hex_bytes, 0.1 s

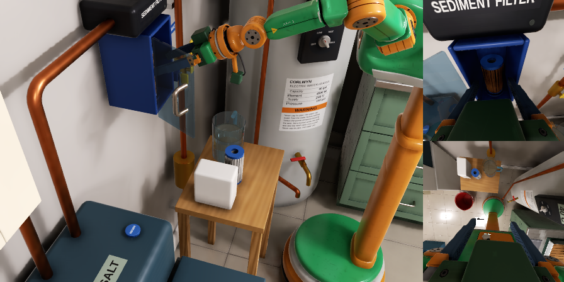R 315 381 1057, 0 100 0, 30 0 96, 80. L -100 464 830, -85 46 26, 30 0 96, 67. Camera 1593, 1 64 77, 100 -1 0

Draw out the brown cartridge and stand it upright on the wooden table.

80080080080080080000084280487F80080080029E
